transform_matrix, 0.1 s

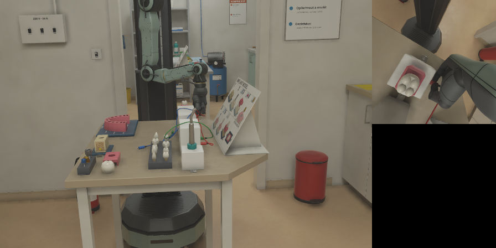R 329 231 37, 70 -8 -71, -70 8 -71, 0, tips 21 43 128, 24 67 131, 8 54 76, -14 52 68. Base. Camera 2355 92 550, -96 4 -26, 5 100 -3
matrix: -0.110 -0.704 0.702 0.329 -0.994 0.076 -0.079 0.231 0.002 -0.706 -0.708 0.037; gripper: 0.000; thumb: 0.021 0.043 0.128; index: 0.024 0.067 0.131; middle: 0.008 0.054 0.076; ring: -0.014 0.052 0.068
base: 0.000 0.000 0.000

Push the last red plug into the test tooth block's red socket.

matrix: -0.127 -0.701 0.702 0.329 -0.992 0.108 -0.072 0.221 -0.025 -0.705 -0.709 0.037; thumb: 0.026 0.065 0.116; index: 0.029 0.044 0.115
